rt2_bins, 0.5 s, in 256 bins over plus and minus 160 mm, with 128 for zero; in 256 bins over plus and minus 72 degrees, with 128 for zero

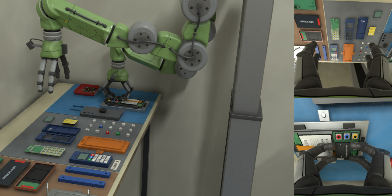R 438 -173 887, 0 0 -100, 100 0 0, 32, tips 18 -24 131, 18 23 131, -18 23 131, -18 -24 131. L 542 284 1110, 0 0 -100, 0 -100 0, 126, tips 18 74 147, 18 -74 147, -18 -74 147, -18 74 147. Base. Camera -27 1606 1616, 17 -92 -37, -98 -20 4

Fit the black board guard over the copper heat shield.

0 128 128 128 128 128 128 181 128 121 130 128 138 131 128 138 131 128 119 131 128 128 128 128 128 128 0 128 128 128 128 128 128 128 128 128 128 128 128 128 128 128
